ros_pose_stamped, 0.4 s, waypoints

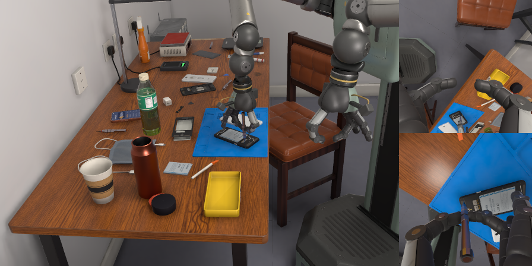R 499 -99 68, -1 0 -100, 22 -97 0, 5, tips 0 -13 129, 23 81 144, 0 10 131, -23 81 144. L 474 287 217, 18 1 -98, 98 -2 18, 26, tips 0 23 129, 23 -102 129, 0 -21 131, -23 -102 129. Base. Camera 1066 996 770, -30 -81 -49, -92 39 -8
right_pose: {position: {x: 0.4988, y: -0.0990, z: 0.0679}, orientation: {x: 0.994, y: 0.112, z: -0.004, w: 0.001}}
right_gripper: {position: 0.0051}
right_thumb: {thumb_x: 0.0000, thumb_y: -0.0131, thumb_z: 0.1289}
right_index: {index_x: 0.0230, index_y: 0.0810, index_z: 0.1443}
right_middle: {middle_x: 0.0000, middle_y: 0.0096, middle_z: 0.1306}
right_ring: {ring_x: -0.0230, ring_y: 0.0810, ring_z: 0.1443}
left_pose: {position: {x: 0.4736, y: 0.2868, z: 0.2172}, orientation: {x: 0.711, y: 0.697, z: 0.069, w: 0.062}}
left_gripper: {position: 0.0261}
left_thumb: {thumb_x: 0.0000, thumb_y: 0.0231, thumb_z: 0.1291}
left_index: {index_x: 0.0230, index_y: -0.1024, index_z: 0.1291}
left_middle: {middle_x: 0.0000, middle_y: -0.0207, middle_z: 0.1311}
left_ring: {ring_x: -0.0230, ring_y: -0.1023, ring_z: 0.1293}
base: {forward: 0.0000, left: 0.0000, turn_left: 0.000}

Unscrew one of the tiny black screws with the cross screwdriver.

right_pose: {position: {x: 0.4959, y: -0.0955, z: 0.0679}, orientation: {x: 0.932, y: -0.363, z: -0.004, w: 0.001}}
right_gripper: {position: 0.0000}
right_thumb: {thumb_x: 0.0000, thumb_y: 0.0072, thumb_z: 0.1146}
right_index: {index_x: 0.0230, index_y: 0.0815, index_z: 0.1439}
right_middle: {middle_x: 0.0000, middle_y: -0.0233, middle_z: 0.0949}
right_ring: {ring_x: -0.0230, ring_y: 0.0815, ring_z: 0.1439}
left_pose: {position: {x: 0.4735, y: 0.2880, z: 0.2167}, orientation: {x: 0.710, y: 0.698, z: 0.063, w: 0.064}}
left_gripper: {position: 0.0265}
left_thumb: {thumb_x: 0.0000, thumb_y: 0.0236, thumb_z: 0.1292}
left_index: {index_x: 0.0230, index_y: -0.1021, index_z: 0.1291}
left_middle: {middle_x: 0.0000, middle_y: -0.0209, middle_z: 0.1310}
left_ring: {ring_x: -0.0230, ring_y: -0.1022, ring_z: 0.1292}
